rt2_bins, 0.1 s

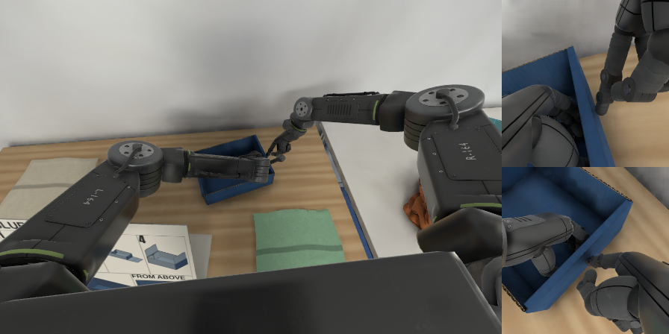R 498 -152 85, -68 10 -73, 68 46 -57, 0, tips 28 66 79, 30 102 97, 5 34 54, -9 31 50, -18 32 46. L 521 -89 28, 12 -35 -93, -92 -39 3, 31, tips 10 -20 104, 18 -64 105, 3 -63 105, -10 -64 102, -23 -66 92. Base. Head -6 57. Camera 125 -8 648, 53 -5 -84, -10 -99 0

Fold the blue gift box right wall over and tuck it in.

0 129 128 132 128 125 126 255 128 128 128 129 127 129 128 128 128 128 128 128 128 128 128 128 128 128 128 128 128 149 128 128 128 128 128 128 128 128 128 128 128 128 128 128 128 128 128 128 128 128
